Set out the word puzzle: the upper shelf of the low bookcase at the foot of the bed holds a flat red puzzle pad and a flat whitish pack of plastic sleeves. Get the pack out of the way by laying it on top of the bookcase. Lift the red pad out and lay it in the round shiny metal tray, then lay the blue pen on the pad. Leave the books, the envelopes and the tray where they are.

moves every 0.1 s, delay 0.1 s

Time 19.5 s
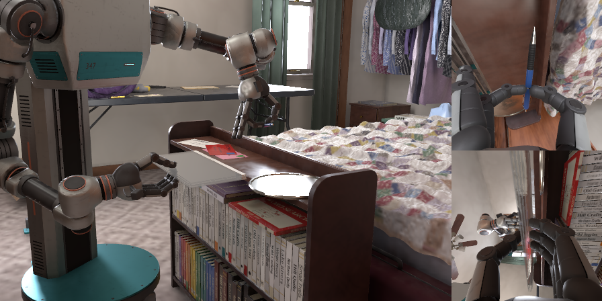C512 R467569527588487546512599506008t500485644i523512646m500512646r477512646e345563541 L528549574535593490591469528004t500514629i523409638m500492631r477408638e524499661

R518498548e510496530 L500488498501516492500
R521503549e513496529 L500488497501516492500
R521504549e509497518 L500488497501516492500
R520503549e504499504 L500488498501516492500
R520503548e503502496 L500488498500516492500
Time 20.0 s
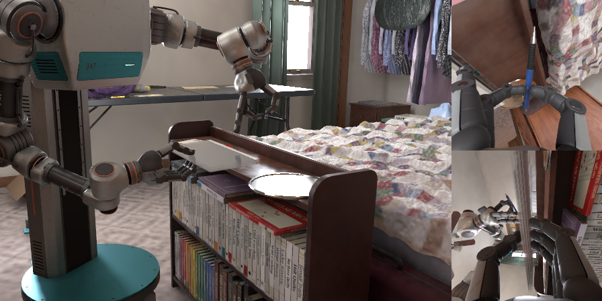C512 R476569551587486546513599507008t500485644i523512646m500512646r477512646e349561553 L528543573543588481590456502004t500514629i523409638m500492631r477408638e524495664

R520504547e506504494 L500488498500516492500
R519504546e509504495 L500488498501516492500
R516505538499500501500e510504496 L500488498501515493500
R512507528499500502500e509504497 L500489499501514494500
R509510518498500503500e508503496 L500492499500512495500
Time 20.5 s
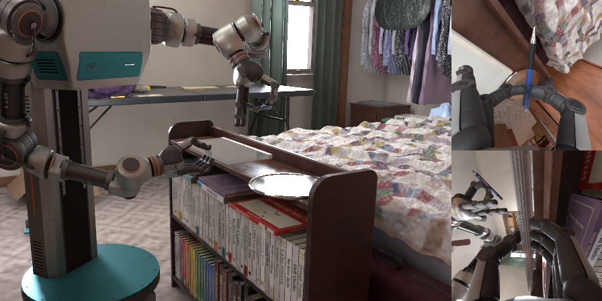C512 R487571576588487547512599506008t500485644i523512646m500512646r477512646e354563552 L529536571548581468578443474004t500514629i523409638m500492631r477408638e523490670

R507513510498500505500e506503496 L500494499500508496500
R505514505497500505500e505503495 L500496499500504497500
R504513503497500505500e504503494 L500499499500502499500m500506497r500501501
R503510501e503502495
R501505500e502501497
